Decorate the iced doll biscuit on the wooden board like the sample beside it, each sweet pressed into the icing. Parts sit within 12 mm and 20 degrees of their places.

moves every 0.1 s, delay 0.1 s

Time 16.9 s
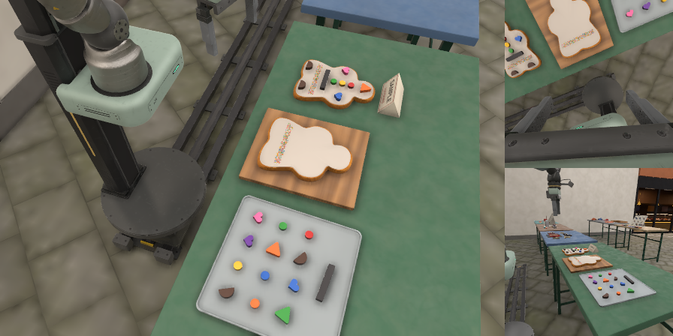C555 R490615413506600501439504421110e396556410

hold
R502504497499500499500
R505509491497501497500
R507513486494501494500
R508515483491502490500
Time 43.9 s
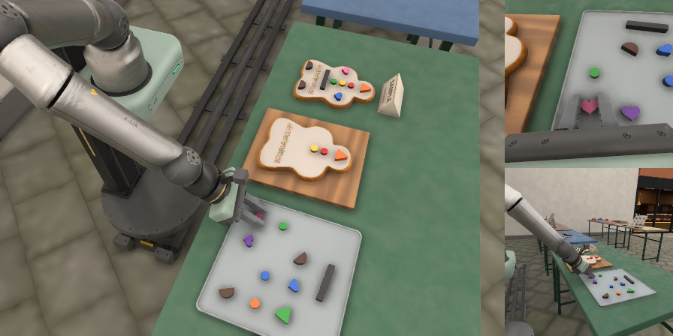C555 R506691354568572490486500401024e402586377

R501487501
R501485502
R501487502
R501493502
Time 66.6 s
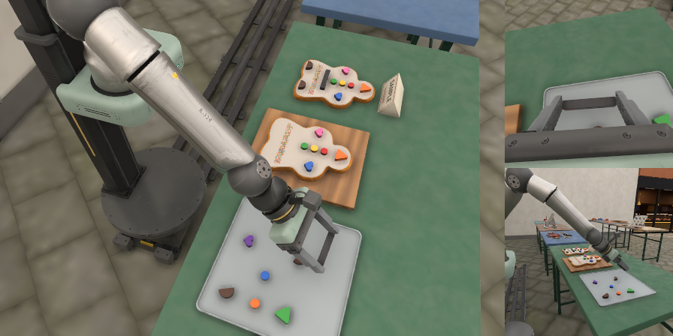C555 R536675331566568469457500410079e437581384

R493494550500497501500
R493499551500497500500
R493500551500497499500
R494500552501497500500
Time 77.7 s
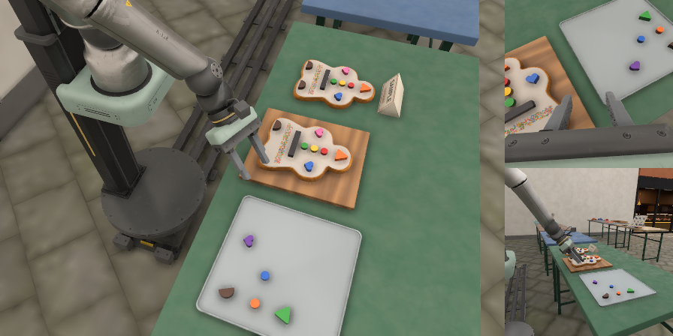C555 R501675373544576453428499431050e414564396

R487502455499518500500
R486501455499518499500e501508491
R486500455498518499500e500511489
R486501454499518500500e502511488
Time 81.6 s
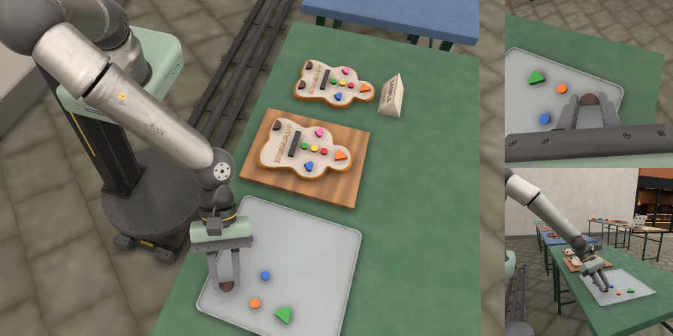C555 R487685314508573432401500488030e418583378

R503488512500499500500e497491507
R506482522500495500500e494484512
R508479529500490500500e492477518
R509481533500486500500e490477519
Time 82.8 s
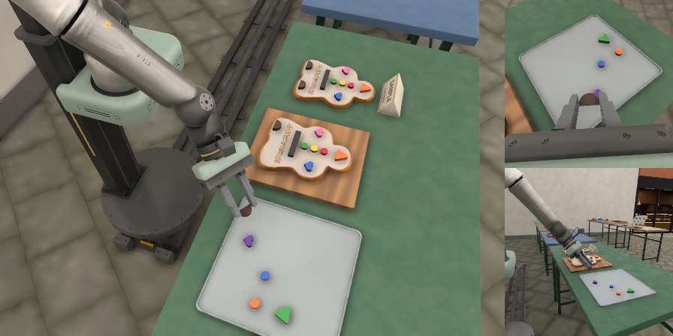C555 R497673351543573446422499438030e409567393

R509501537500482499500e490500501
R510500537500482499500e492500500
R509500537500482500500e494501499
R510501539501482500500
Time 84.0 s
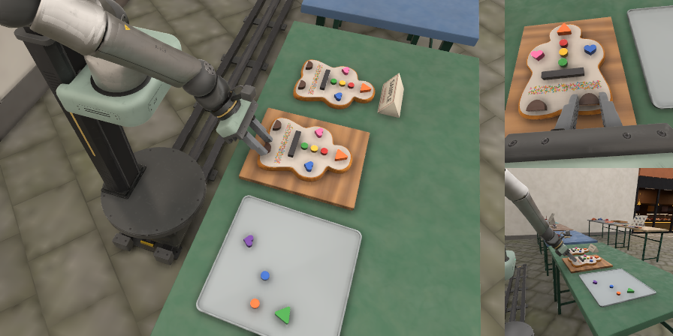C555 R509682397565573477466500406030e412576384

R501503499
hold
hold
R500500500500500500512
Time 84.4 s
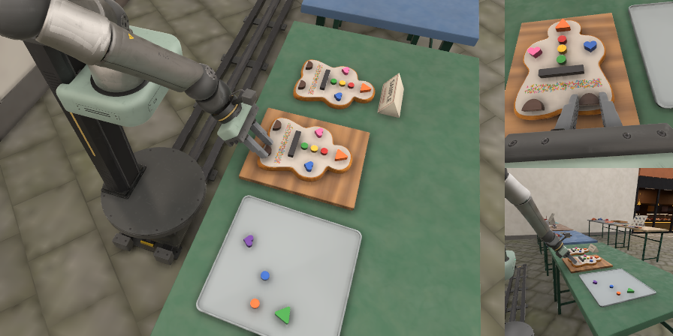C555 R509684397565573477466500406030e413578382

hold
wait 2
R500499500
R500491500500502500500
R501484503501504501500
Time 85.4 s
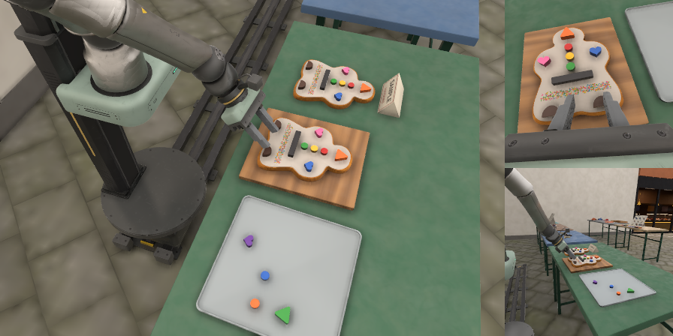C555 R512679403560574471455501411042e422571389

R512506529501509502488
R508508519501505501500
R504507509
R501505503
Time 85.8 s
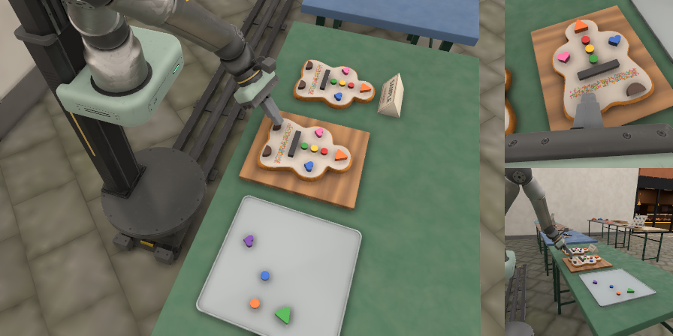C555 R517681416553577464443500418000e439573392

R500503500
hold
R500501500
hold
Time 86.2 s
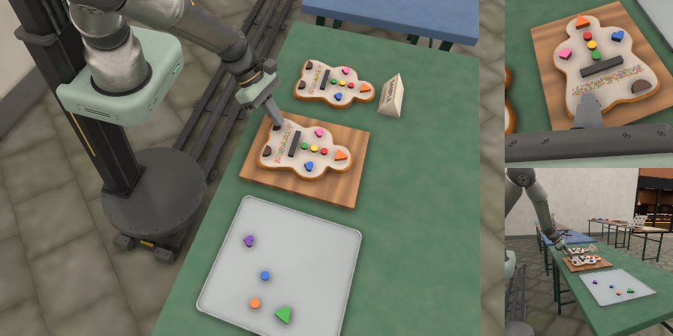C555 R517683417553577464443500418000e441574392

R500501500
hold
R500502500
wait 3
R500500500
R500498500
R499495498
R497493490
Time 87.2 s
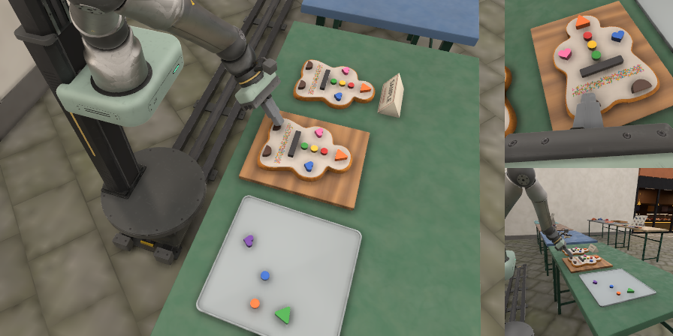C555 R517682417553577464443500418000e441574392

R493493479
R489496465e468495494
R486499458e465498491
R487502463e472501492
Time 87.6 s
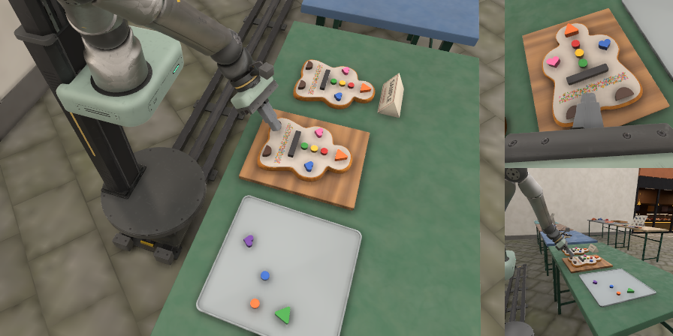C555 R515680408553577464443500418000e431571392

R491505475
R496507487
R499506496
R500503500
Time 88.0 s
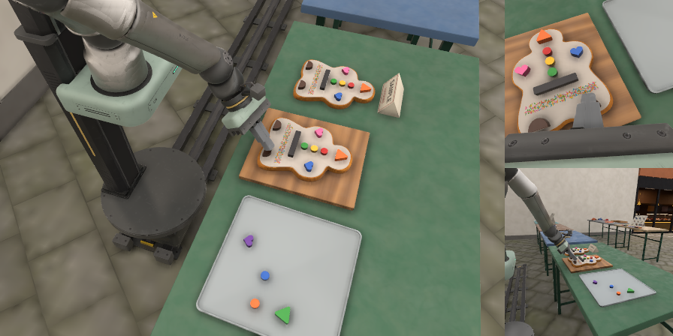C555 R510682396553577464443500418000e423572388

R500501500
R500501500
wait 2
R500502500
R500501500
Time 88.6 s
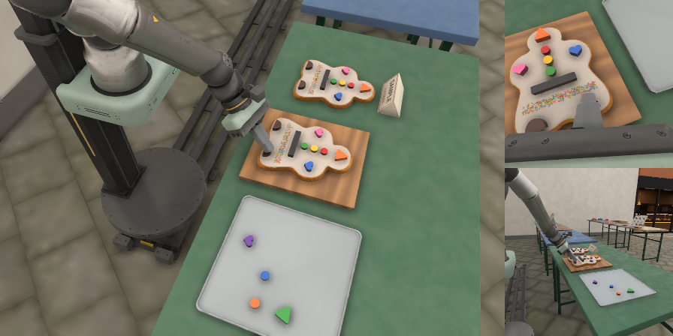C555 R510683396553577463443500418000e423573387

hold
R500498500
R502495500
R508493497
R516494493499500499500
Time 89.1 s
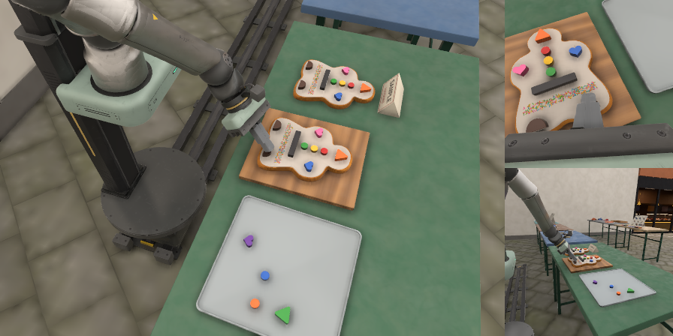C555 R511682395553577463443500418000e423572388

R526495487498500498500
R534497483498500497500e516512493
R538500482498500497500e519517490
R536501483498500497500e520517491
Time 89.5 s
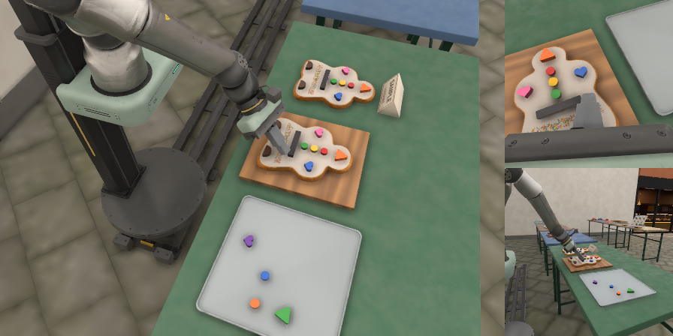C555 R522680390555574462443500418000e428574388

R528503487e517514493
R518505492499500499500
R509506496
R503505499
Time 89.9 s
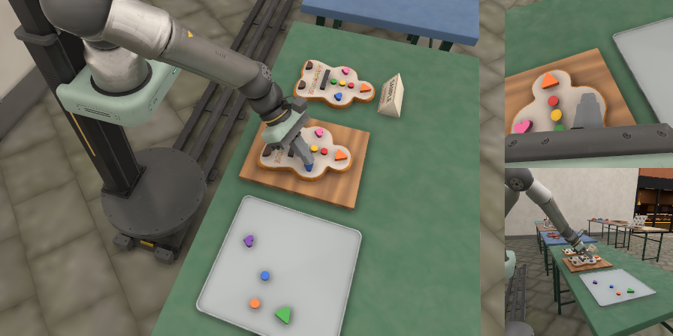C555 R534681385557572460443500418000e436580385

R500503499
hold
R499501500
hold
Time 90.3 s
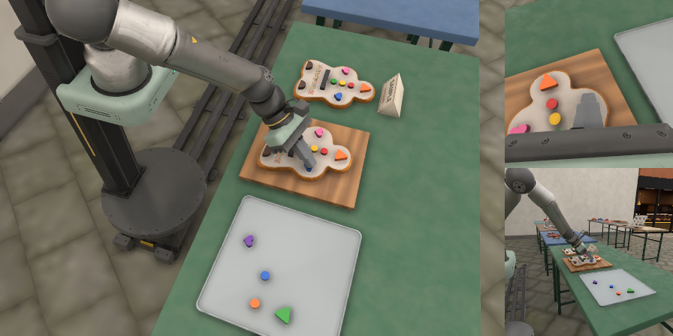C555 R535682384557572460443500418000e437582384

R500502500
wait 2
R500501500
R500498500
R502495501
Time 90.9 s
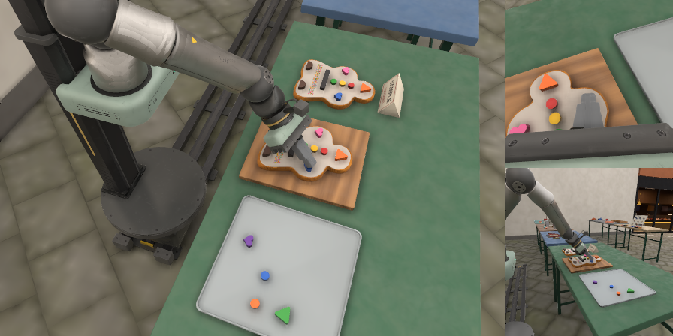C555 R535682384557572460443500418000e437582384

R510493504500500499500
R520493508499500499500
R532496513499500499500e525508504
R539499516499500498500e532515504
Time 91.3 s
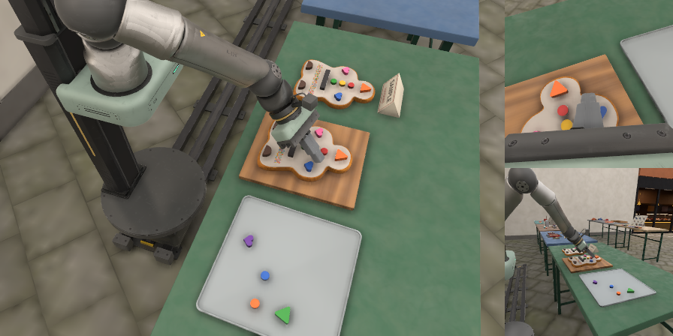C555 R541680387558571460443500418000e440581386

R534503514499500498500e529515504
R524505510499500499500e522512503
R512506504
R504505501
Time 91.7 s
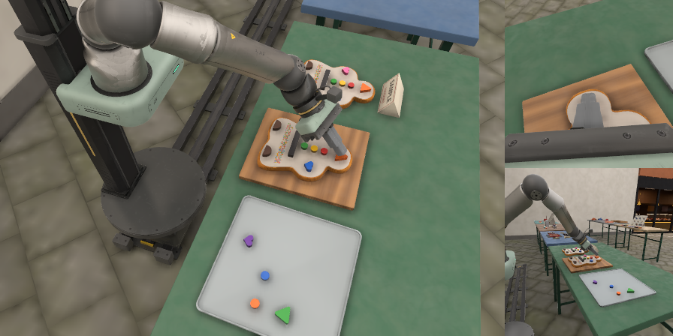C555 R554681392559570459443500418000e452587387

R500503500
hold
R499501500
hold
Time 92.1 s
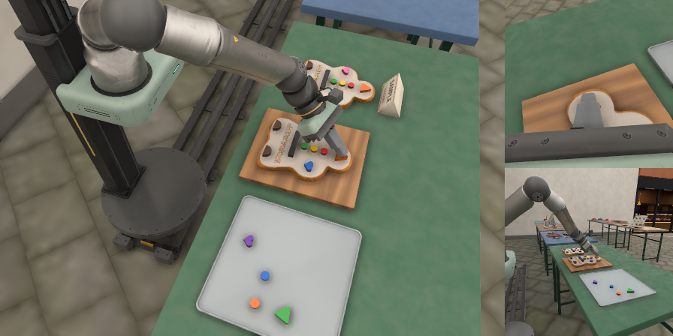C555 R554682392559569459443500418000e453588387

R500502500
hold
R500502500500500500500
R500501500
R500498500
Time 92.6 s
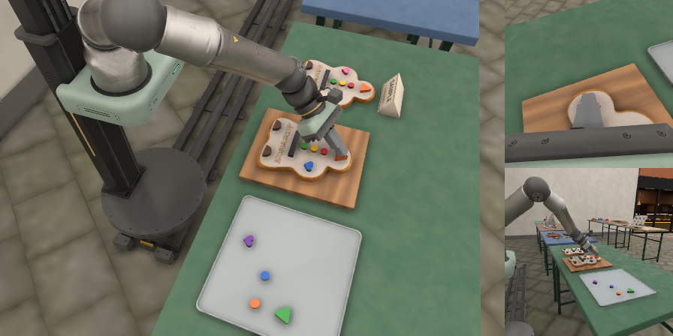C555 R554682392559569459443500418000e453588387

R499495500
R491494503
R483496506501500501500
R480499508501500502500e489492500
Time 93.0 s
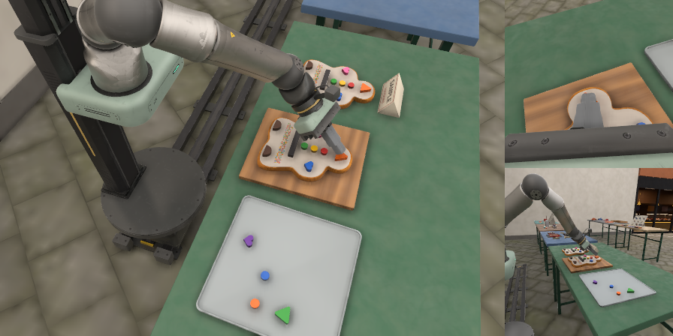C555 R552681393559569459443500418000e452586387

R482503507501500502500
R489505504
R497505502
R500504500
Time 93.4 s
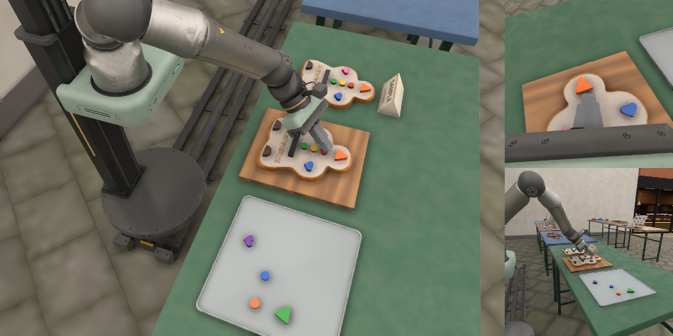C555 R546682396558571460443500418000e448584387

R500502500
hold
R500501500
R500502500
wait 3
R500500500
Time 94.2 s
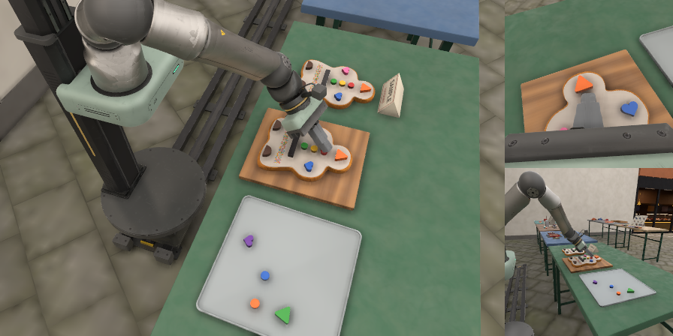C555 R546683396558571459443500418000e449585387

R500498500
R499495500
R494494502
R488496504501500501500
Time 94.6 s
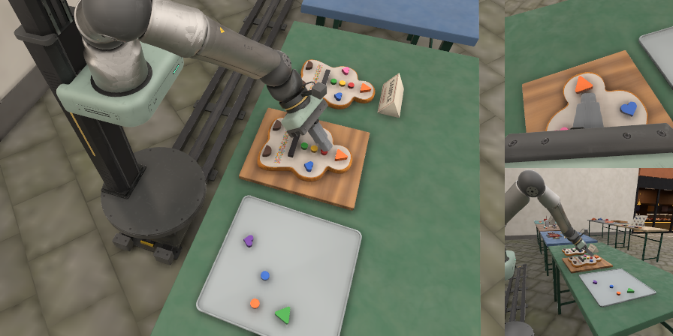C555 R545681396558571460443500418000e448584387

R487499504
R488502504e494499498
R493504502e497503496
R497506500
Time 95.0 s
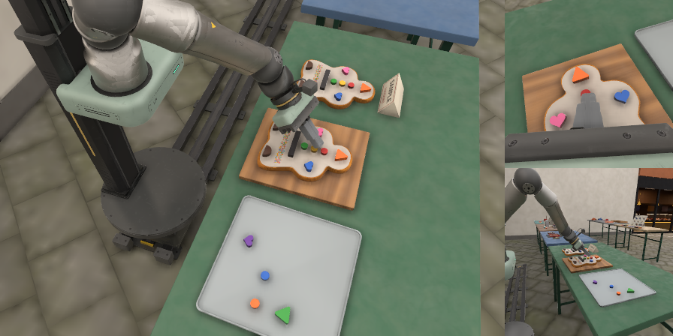C555 R540681398557572460443500418000e445581388

hold
R500502500
hold
R500501500
R500502500
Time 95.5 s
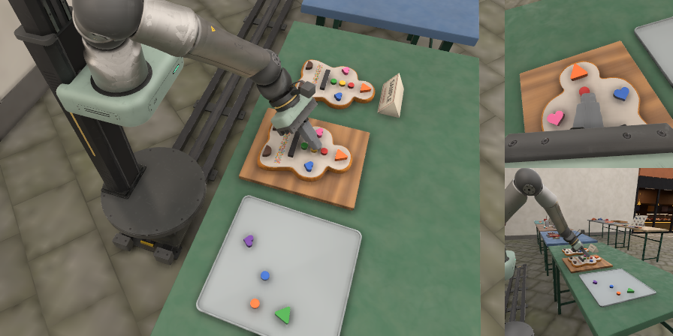C555 R539682397557572460443500418000e445583387

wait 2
R500501500
R501498500501500501500
R501495502
R504493513
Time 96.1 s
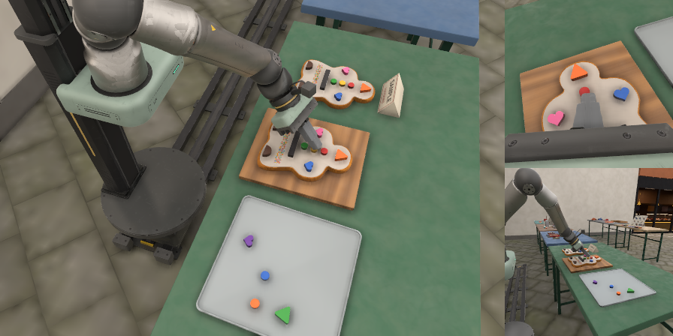C555 R540682397557572461443500418000e445582387

R508495525
R511499529e520503508
R509503526e520507506
R505505516e514507503
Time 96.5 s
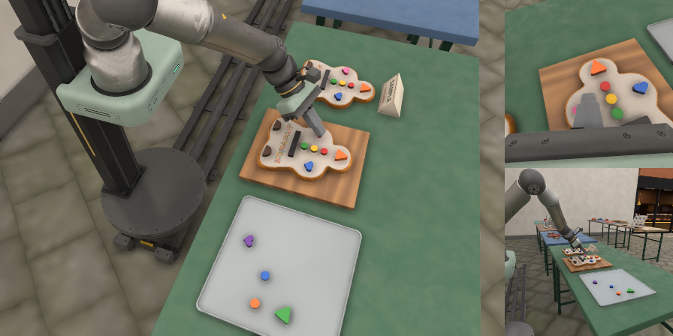C555 R543681408557572461443500418000e450581391

R502505506
R500504500
hold
R500501500
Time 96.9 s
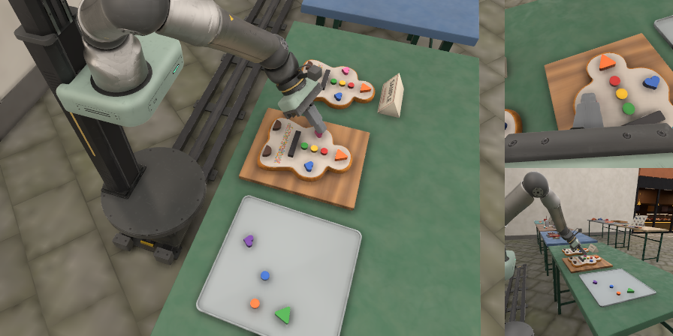C555 R544682410557572461443500418000e454583391

hold
R500502500
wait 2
R500500500
R500498500
R499495499
R495494495
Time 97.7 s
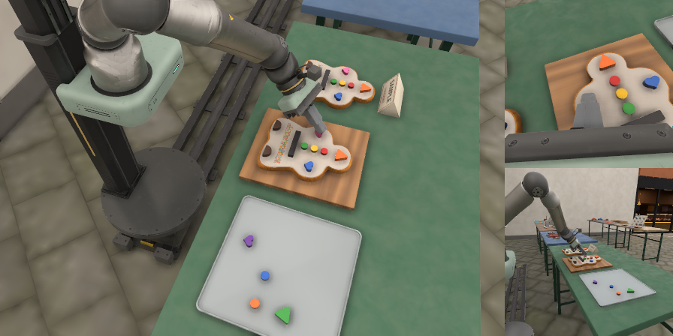C555 R544682411557572461443500418000e454583391

R490494489
R484497482500500501500
R479499478e475494492
R481502481501500501500
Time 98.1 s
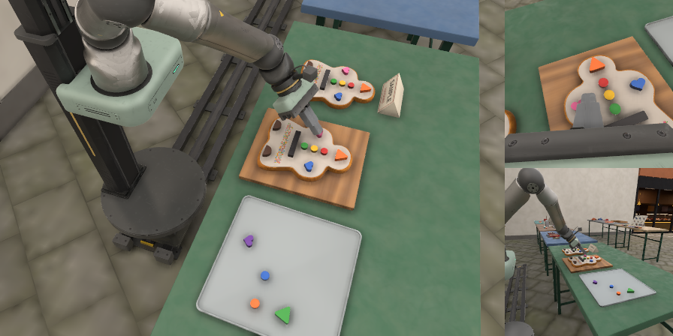C555 R539680406556573461443500418000e448579391

R487505487
R495506493
R499505498
R500504500
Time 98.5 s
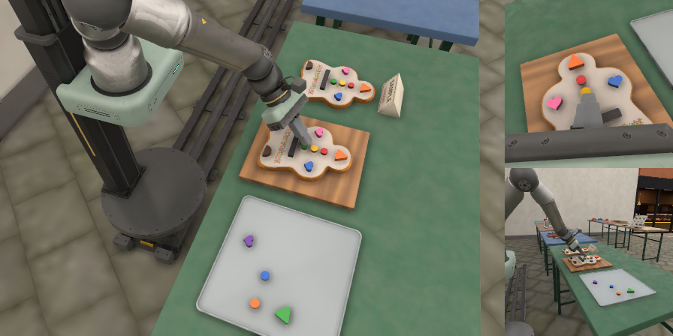C555 R534682400556574461443500418000e442579388

hold
R500501500
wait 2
R500502500
R500501500
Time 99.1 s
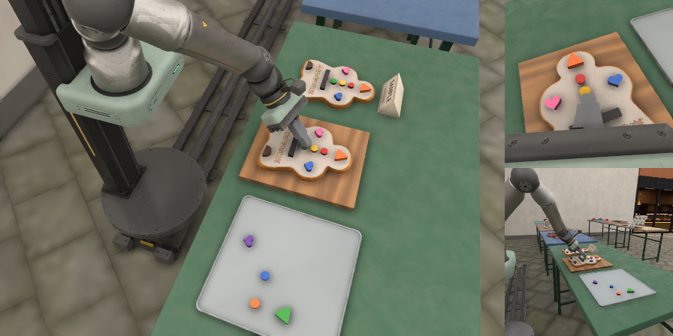C555 R534683400556573461443500418000e442580387

hold
R500498500
R499495500
R494494502
R488496504500500501500
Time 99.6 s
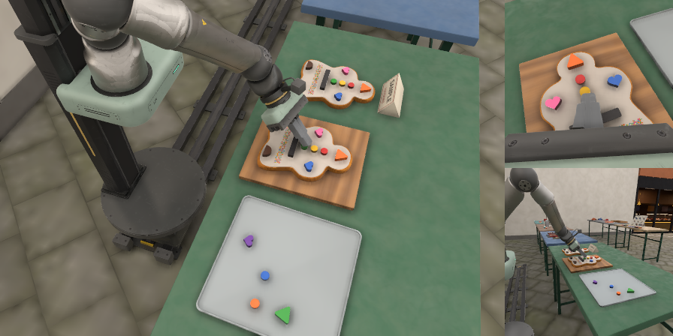C555 R533682400556573461443500418000e442579388

R486499505501500501500
R488502504e493499498
R493505502e498503496
R498506501e502505496
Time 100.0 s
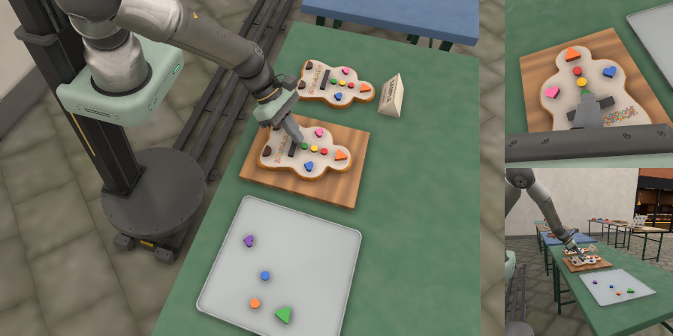C555 R528681401555574462443500418000e438577389

Re502504498
R500502500
hold
hold
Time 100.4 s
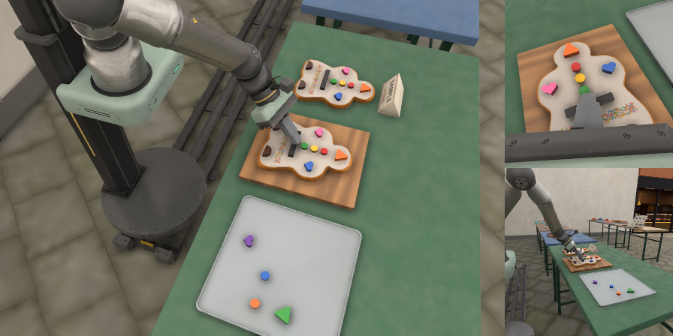C555 R527683402555574462443500418000e439578388

R500502500
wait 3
R500500500
R500498500
R500494500500500501540
R498487501500500501540
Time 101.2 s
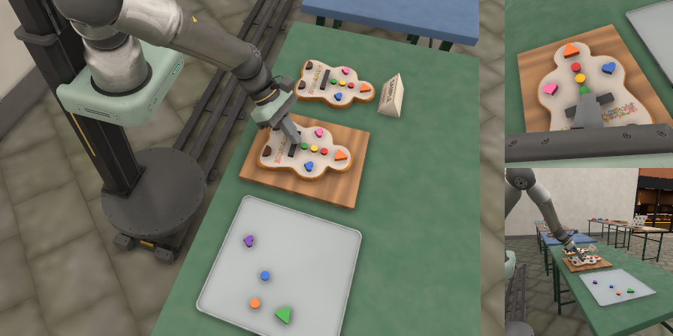C555 R527682402555574462443500418000e439578388

R496479503500500500540
R491468507501500500540e479471522
R488458511501500501540e472462534
R485454514501500502540e469459544
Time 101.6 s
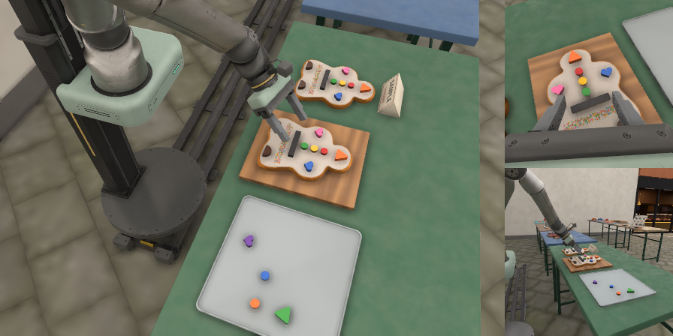C555 R524670404554575463443501418080e433569395

R485458516e468463548
R488469512e475474540
R492480508e484485527
R497490504
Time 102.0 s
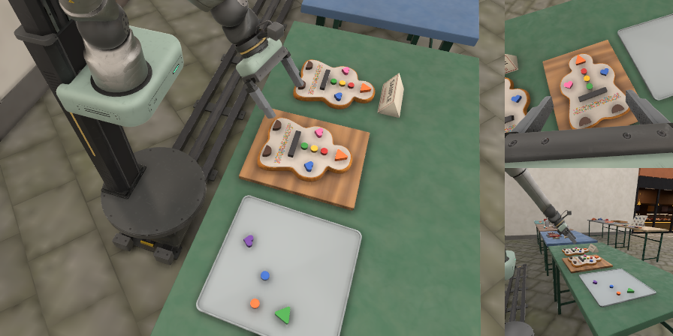C555 R519654410553576463443500418110e420553414

hold
hold
hold
hold
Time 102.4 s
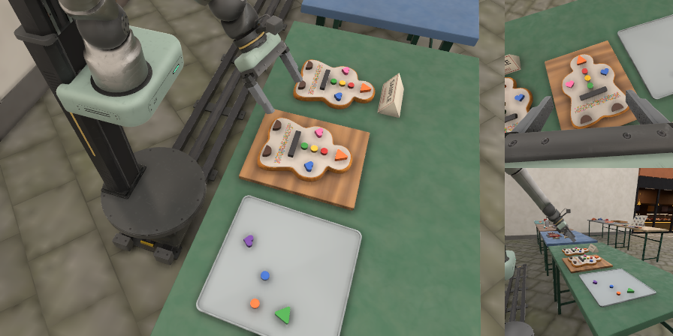C555 R518653410553576463443500418110e418551417

hold
hold
hold
hold
